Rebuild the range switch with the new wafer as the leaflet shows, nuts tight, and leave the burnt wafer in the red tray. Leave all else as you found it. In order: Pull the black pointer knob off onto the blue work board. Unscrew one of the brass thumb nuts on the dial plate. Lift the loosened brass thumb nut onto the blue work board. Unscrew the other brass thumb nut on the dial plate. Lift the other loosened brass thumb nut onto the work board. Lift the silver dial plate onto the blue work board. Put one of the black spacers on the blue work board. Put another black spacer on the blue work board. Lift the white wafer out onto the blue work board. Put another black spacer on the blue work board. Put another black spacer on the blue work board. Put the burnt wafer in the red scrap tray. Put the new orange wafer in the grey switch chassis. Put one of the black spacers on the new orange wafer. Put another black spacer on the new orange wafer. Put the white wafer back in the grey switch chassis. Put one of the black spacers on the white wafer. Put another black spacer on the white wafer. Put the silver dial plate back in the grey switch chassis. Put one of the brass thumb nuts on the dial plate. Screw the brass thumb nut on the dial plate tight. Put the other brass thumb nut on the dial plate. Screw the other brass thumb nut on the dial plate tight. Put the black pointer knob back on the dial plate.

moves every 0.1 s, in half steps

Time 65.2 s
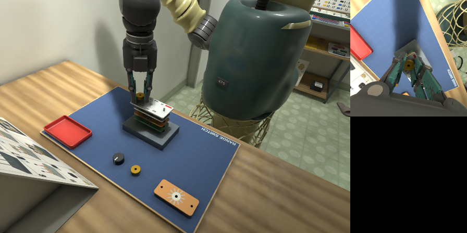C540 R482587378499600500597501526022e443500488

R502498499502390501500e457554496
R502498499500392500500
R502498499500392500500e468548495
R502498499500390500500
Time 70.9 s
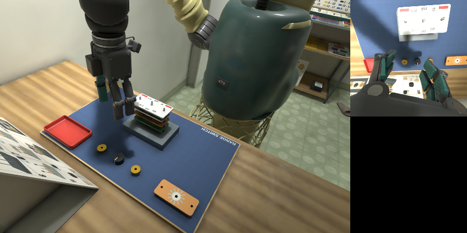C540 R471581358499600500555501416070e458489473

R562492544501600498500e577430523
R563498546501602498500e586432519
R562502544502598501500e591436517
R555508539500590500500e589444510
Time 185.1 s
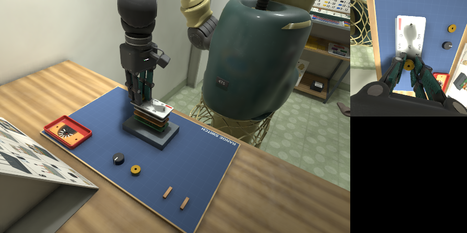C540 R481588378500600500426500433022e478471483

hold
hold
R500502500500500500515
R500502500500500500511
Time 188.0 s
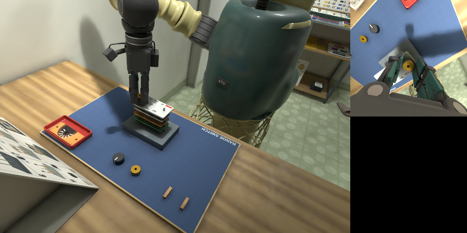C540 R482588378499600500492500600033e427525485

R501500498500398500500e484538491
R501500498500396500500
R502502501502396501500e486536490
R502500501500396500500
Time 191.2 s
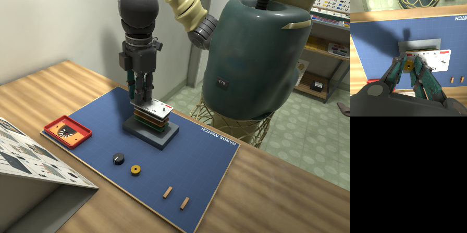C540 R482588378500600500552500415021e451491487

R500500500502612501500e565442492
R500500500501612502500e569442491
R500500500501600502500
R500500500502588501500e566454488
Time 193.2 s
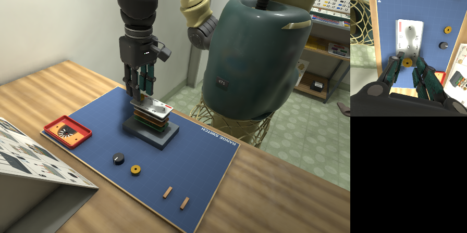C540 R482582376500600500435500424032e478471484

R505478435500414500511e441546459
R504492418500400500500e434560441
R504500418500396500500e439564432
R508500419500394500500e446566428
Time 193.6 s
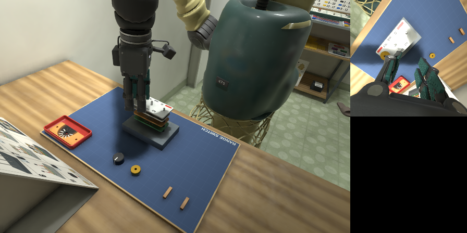C540 R482580361500600501494501400043e465483473

R509504415500394500500e455568426
R506514416500394500500e462570426
R504526422498394499500e465572427
R505544433498394499500e466574433
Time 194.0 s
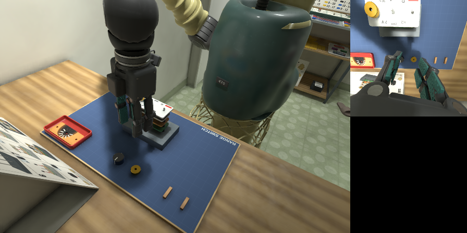C540 R483584342500600501575501434043e456498457

R506560445498392499500e466578440
R503572461498394499500e464578454
R501578475498396501500e463576464
R502574486498406501500e466568475
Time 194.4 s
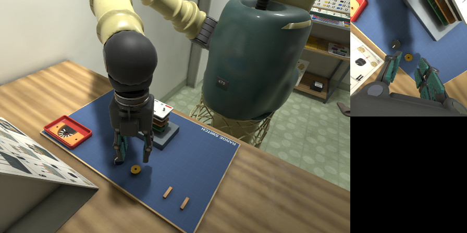C540 R484598334499600501600501499043e448515446

R502566494498418499500e472558483
R502538499500450500500e483534493
hold
hold
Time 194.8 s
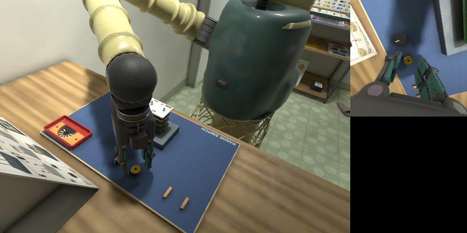C540 R484606334499600501593500538043e444523444

R500500500
hold
hold
R500520500500500500489
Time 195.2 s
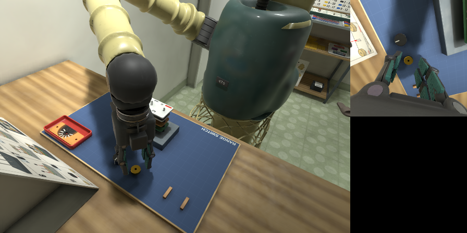C540 R484607334499600501593500537043e444523444

R498538499
R498538499
R500524500
R502510501498500499500
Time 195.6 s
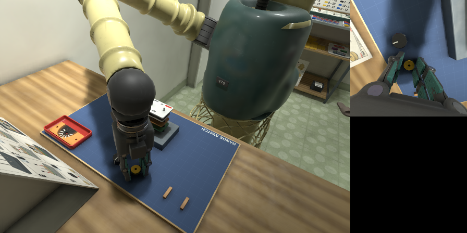C540 R484614334499600501593500537032e444526443

R502502501498500499467
hold
hold
hold
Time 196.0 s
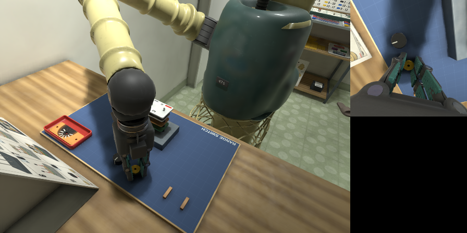C540 R484614334500600500593500537022e443526443

R500496500
R500474500500494500500e499498504
R501450502500482500500e499492510
R501434502500450500500e496494513
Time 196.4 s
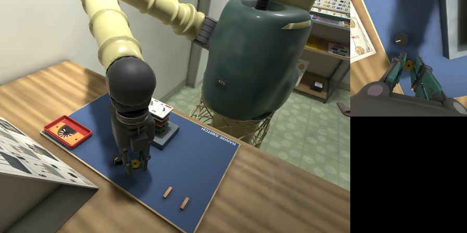C540 R484609334500600500590500543022e443525444

R503430505502416501500e490502512
R503428509502398501500e488506513
R506428514500394500500e487504517
R512428524500392500500e485504521
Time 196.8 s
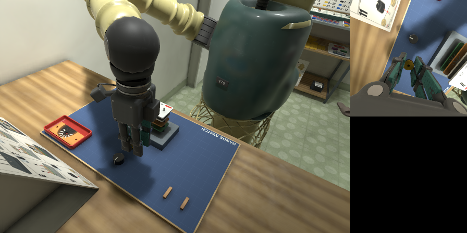C540 R485593336500600500539500592022e441525448

R516434536500390500500e484504525
R523448549500390500500e481508530
R528460560500388500500e476514532
R530478567502388501500e471522533
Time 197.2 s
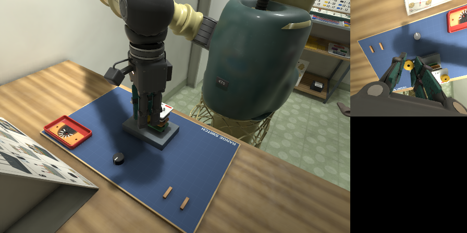C540 R490580348499600499448500586022e436527454

R533492572502388501500e470528531
R535502573502388501500e471534529
R535506573502388501500e473534527
R528516559502406499500e478536518
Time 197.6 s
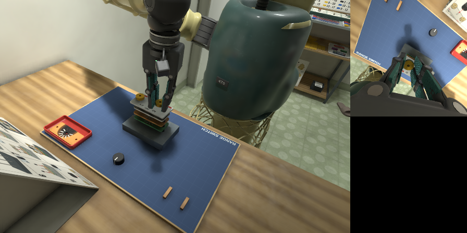C540 R498580363499600499402499519022e430533461

R518524537502432499500e483532509
R509524517502460499500e489524501
hold
hold
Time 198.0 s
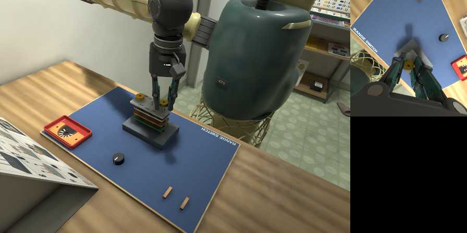C540 R499584367500600500400500494022e427538463

R502504499500500500500
R504508499
R504510499
R502512501
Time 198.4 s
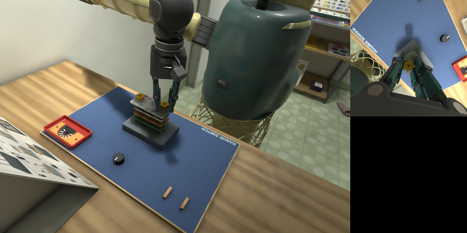C540 R500585367500600500400500494022e428539462

R502514501
R500512500
R500506500
hold
R500506500
hold
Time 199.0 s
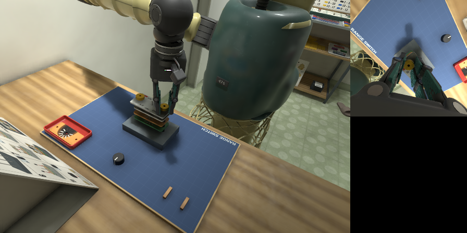C540 R500587367500600500400500494022e427539462

R500506500500506500500
R502506501500544500500e504492501
R502506499500584500500
R502506499500602500500e510468507
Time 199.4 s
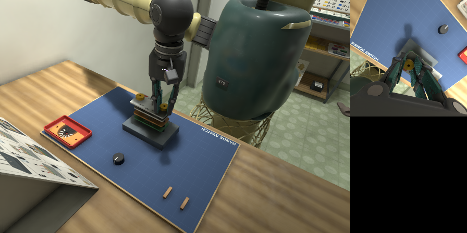C540 R500587367500600500401500517022e428536463

R502506499500604500500
R502506499501604498500e512464510
R502506499500606500500e514464508
R502506499500606500500
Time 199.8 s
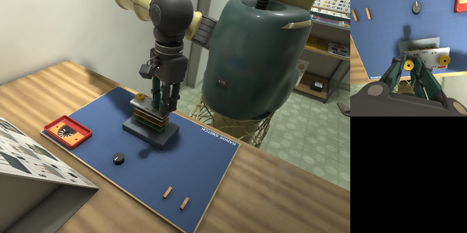C540 R500587367499600500451500587022e431528465

R502506499501606498500e518460510
R502506499500604500500e517464507
R502506499500606500500
R502506499500606500500e524456509
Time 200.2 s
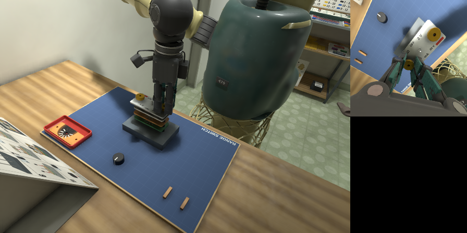C540 R500587367500600500528500596022e435518468

R503506497500610500500
R503506497500610500500e529454507
R502506499500610500500
R502506499500610500500e534450506
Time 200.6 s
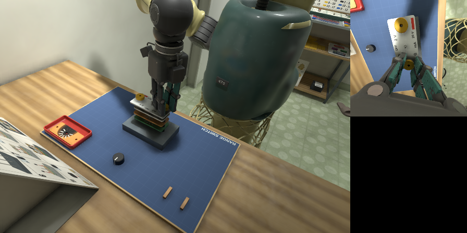C540 R500587367500600500589500545022e442508470

R502506499500612500500
R502506499500612500500e544446505
R502506499500610500500
R502506499500610500500e551446503
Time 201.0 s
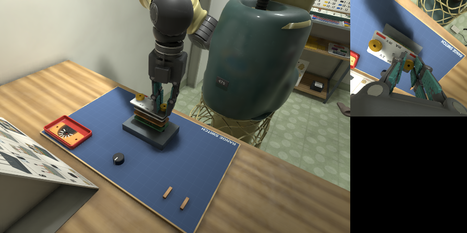C540 R500587367500600500596500473022e451496472

R502506499500610500500
R502506499500612500500e563444500
R502506499502610501500
R502506499500610500500e575446495
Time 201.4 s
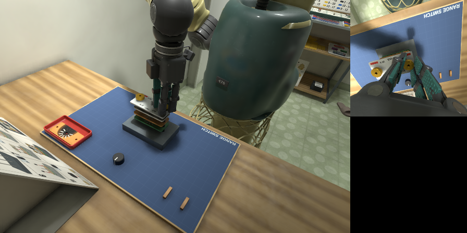C540 R500587367500600500535500406022e464484472

R502508499500610500500
R502508499500612500500e586448492
R502508499502610501500e589452489
R502508501502586501500e574462489
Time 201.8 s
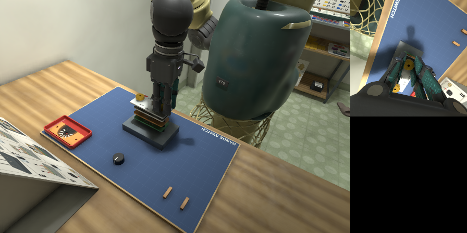C540 R500587367500600500464500407022e482473472

R502508501502542501500
hold
hold
R502508501500500500514
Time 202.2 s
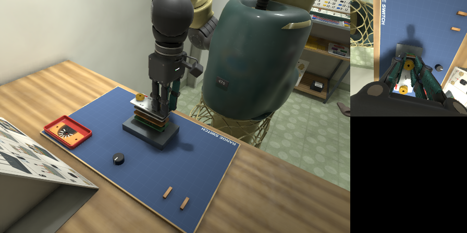C540 R499587367500600500439500421022e487470471

R502508501500500500511
hold
hold
R502498501500492500500
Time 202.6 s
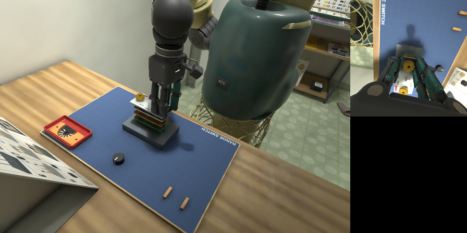C540 R500588367500600500439500421033e487470470

R502498499500454500500e459520504
R501500498500412500500
R496500499500394500500e412550507
R500500500500390500500
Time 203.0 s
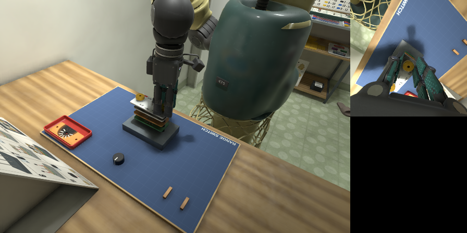C540 R500588367500600500490500400033e474477472

R502500501500392500500e420556501
R502500501500390500500
R498500499500392500500e432558498
R500500500500392500500
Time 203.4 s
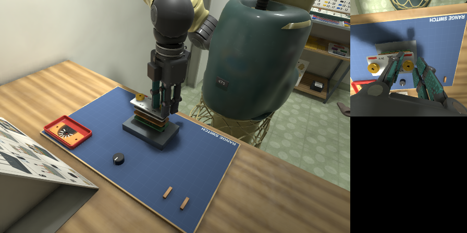C540 R500588367499600500567501426033e458490472

R500500500500392500500e443558494
R500500500500392500500e446560492
R501500498500390500500
R502500499500392500500e457556489
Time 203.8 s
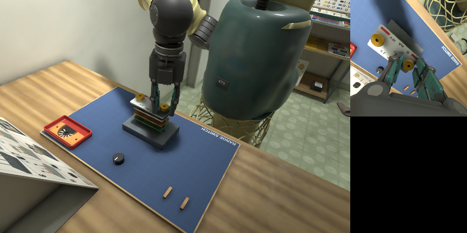C540 R500588367500600500600500500033e446502471

R502500501500390500500
R498502499500390500500e464554489
R500500500500390500500e468554488
R502500501500392500500e472550488
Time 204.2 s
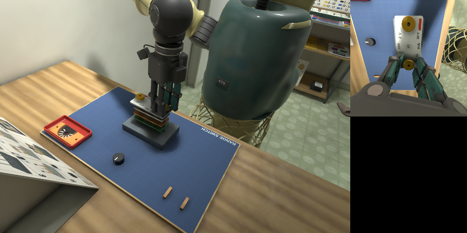C540 R500588367500600500567500574033e438514469

R502500501500394500500e474546488
R501500498500396500500e479544487
R501502498499396502500e481544488
R500502500499396502500
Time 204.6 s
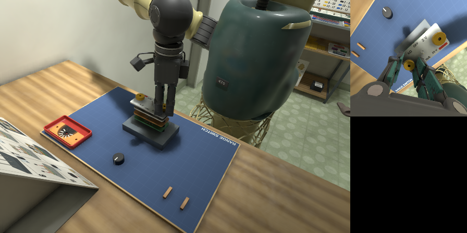C540 R500588367500600500503500600033e433524466

R502500501500396500500e483542489
R500498500500398500500
R500500500502396501500e485542487
R502500501500396500500
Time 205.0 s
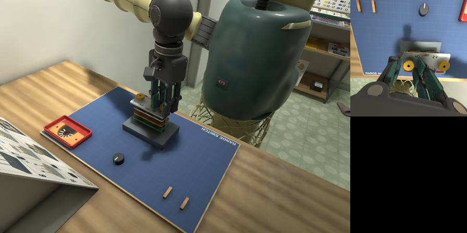C540 R500587367500600500431500572033e429533464

R501502498500396500500e487540488
R500500500500396500500e489540486
R500502500500420500500
R500500500500464500500
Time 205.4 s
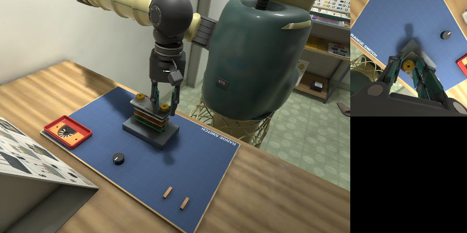C540 R500588367500600500400500498033e427540462

R502498501499492502467
hold
R501500498500500500500
R501500498
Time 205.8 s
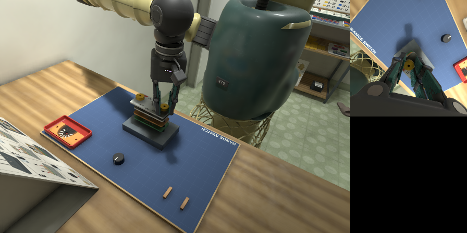C540 R500587367499600500400499494022e427540462

R501500498500524500500e502494501
R501500498500566500500e505482504
R501500498500596500500
R501500498500606500500e511462512
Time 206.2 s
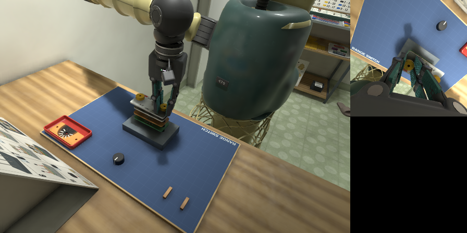C540 R500588367499600500407499535021e428536463

R501500498500606500500
R501500498500604500500e514462510
R502500499500606500500e514464508
R502500499500604500500
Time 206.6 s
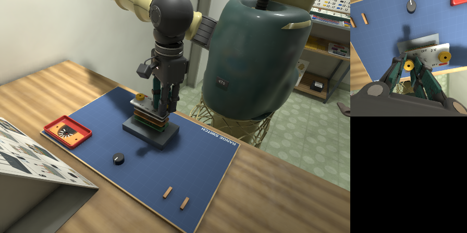C540 R500588367500600501461499592021e431528465

R502500499500602500500e517458511
R502500499500604500500e517462511
R502500499500604500500
R502500499500606500500e524454511
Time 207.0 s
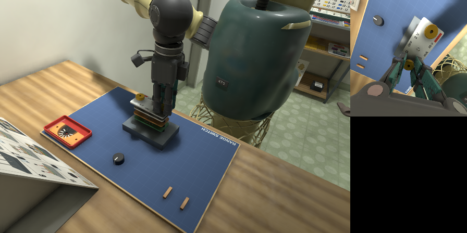C540 R500588367500600501528499596021e436518468

R502500499500608500500e524456509
R502500501500610500500e529452509
R502500501500610500500
R502500501500608500500e537448509
